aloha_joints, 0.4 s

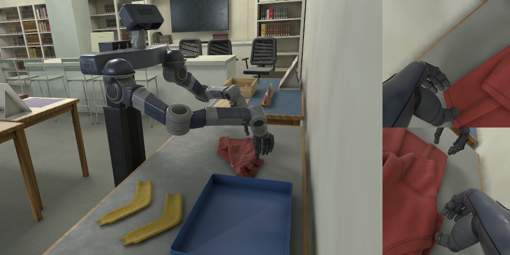R joints 3 73 -77 39 103 -66 -64, 582 60 50, -1 0 -100, -2 100 0, 33, tips 15 23 125, 21 71 125, 4 71 126, -12 72 122, -28 74 109. L joints 77 57 -92 109 34 -70 43, 481 300 50, 0 0 -100, -99 -16 0, 41, tips 15 -18 125, 21 -75 125, 4 -75 125, -13 -76 122, -28 -78 109. Torso joints 548. Base. Camera 918 -1126 599, -47 82 -32, 88 48 -5
[1.340, 0.995, -1.613, 1.901, 0.586, -1.222, 0.743, 0.43, 0.015, -0.018, 0.125, 0.021, -0.075, 0.125, 0.004, -0.075, 0.125, -0.013, -0.076, 0.122, -0.028, -0.078, 0.109, 0.050, 1.279, -1.347, 0.688, 1.795, -1.150, -1.122, 0.35, 0.015, 0.023, 0.125, 0.021, 0.071, 0.125, 0.004, 0.071, 0.126, -0.012, 0.072, 0.122, -0.028, 0.074, 0.109, 0.548, 0.000, 0.000, 0.000]

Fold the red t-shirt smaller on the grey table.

[1.352, 0.980, -1.631, 1.892, 0.570, -1.203, 0.737, 0.43, 0.015, -0.019, 0.124, 0.021, -0.075, 0.125, 0.004, -0.075, 0.125, -0.013, -0.076, 0.122, -0.028, -0.077, 0.109, 0.008, 1.273, -1.335, 0.628, 1.803, -1.158, -1.168, 0.30, 0.015, 0.024, 0.125, 0.021, 0.069, 0.125, 0.004, 0.069, 0.126, -0.012, 0.070, 0.122, -0.028, 0.072, 0.109, 0.548, 0.000, 0.000, 0.000]
